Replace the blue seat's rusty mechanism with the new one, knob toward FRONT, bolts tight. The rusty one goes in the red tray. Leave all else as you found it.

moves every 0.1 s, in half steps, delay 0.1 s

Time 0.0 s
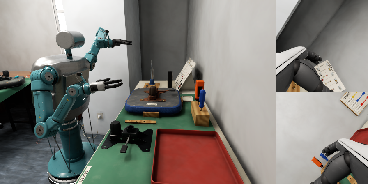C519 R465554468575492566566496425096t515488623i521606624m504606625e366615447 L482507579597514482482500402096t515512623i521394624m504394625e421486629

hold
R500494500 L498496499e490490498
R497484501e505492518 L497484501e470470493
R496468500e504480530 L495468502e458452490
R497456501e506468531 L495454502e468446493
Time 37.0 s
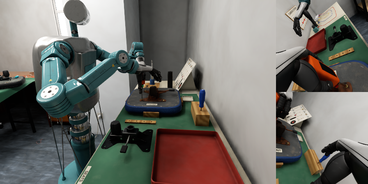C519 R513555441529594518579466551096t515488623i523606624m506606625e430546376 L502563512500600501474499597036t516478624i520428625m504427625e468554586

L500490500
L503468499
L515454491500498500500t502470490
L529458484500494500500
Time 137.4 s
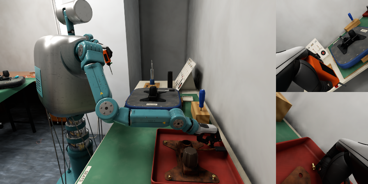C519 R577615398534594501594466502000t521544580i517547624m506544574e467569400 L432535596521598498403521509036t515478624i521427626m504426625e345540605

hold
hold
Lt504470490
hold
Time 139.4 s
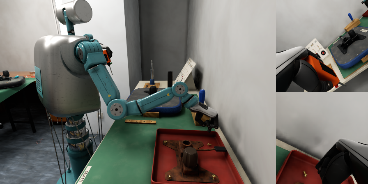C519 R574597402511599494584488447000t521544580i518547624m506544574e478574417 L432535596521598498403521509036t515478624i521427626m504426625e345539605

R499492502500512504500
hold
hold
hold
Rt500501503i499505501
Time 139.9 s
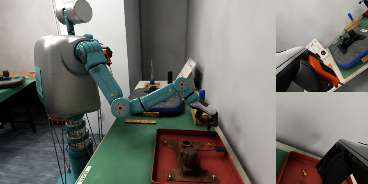C519 R573596403509599494581489442000t521544580i518547624m506544574e480574418 L432535596521598498403521509036t515478624i521427626m504426625e345540605

Rt500499517i498518504
Rt497481538i497539504
Rt495452539i498548500
Rt496450524i500541495
Rt498464505
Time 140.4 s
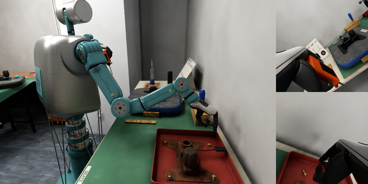C519 R573596403509599494581489442038t517514624i515591628m506544574e480573418 L432535596521598498403521509036t515478624i521427626m504426625e345540605

Rt499485498
Rt499494498
Rt500496499
Rt500502501i500499500
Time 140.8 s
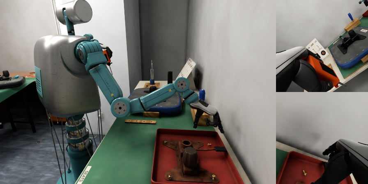C519 R573596403509599494581489442068t515490623i516602625m506544574e480574418 L432535596521598498403521509036t515478624i521427626m504426625e345540605

R500502500502506501500t500512501i500494500
R503502499501514503500t500515500i500489500
R503504499501520503500t500513497i500491499
R503504497503522503500t500510492i500490491
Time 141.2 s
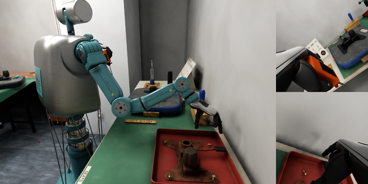C519 R574596403507600494577490437051t516502624i516592626m506544574e482573420 L432535596521598498403521509036t515478624i521427626m504426625e345540605

R503504499504522502500t500512484i500488483
R503502497502522501500t500509486i500490484
R503504499502520501500t501511490i501491491
R503504499503520503500t501510496i501490497
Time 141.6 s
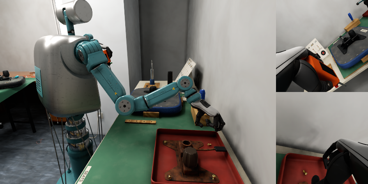C519 R574597402505600495566493425030t516515609i516577609m506544574e485572423 L432535596521598498403521509036t515478624i521427626m504426625e345539605

R503504499503520503500t501510499i501489500
R503504497501522503500t501509500i501490500
R503504497502522501500i501495500
R503506497504520502500t500504500i500496500
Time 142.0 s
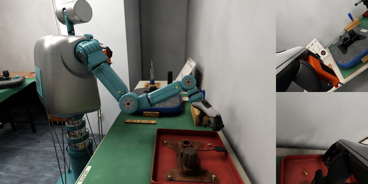C519 R575598402503600497552496415010t517528607i518564608m506543574e489570427 L432535596521598498403521509036t515478624i521427626m504426625e345539605

R503506497504520502500t499497500i500498500
R503506497501520503500t499495499i500497499m500500498
R503510499501522503500t501500500i500499500m501500500
R503514499504522502500t501504500m500500501
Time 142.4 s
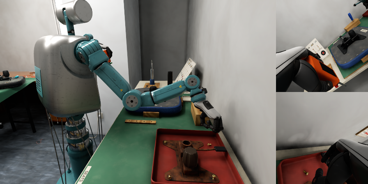C519 R575600402501600498539498408011t517526606i518562608m506543573e493568429 L432535596521598498403521509036t515478624i521427626m504426625e345540605

R503516499504518502500
R501518498502512501500t500500499i500499499
R501518498500506500500t500499500i500501500
R500518500500502500500t500501500i500501500
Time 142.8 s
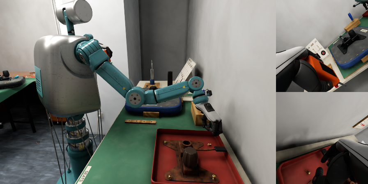C519 R576603401500600500530500404008t518529606i518562608m506543574e496566431 L432535596521598498403521509036t515478624i521427626m504426625e345540605

R500516500t500502500
R500514500t500502500
R500510500i500499500
R500508500
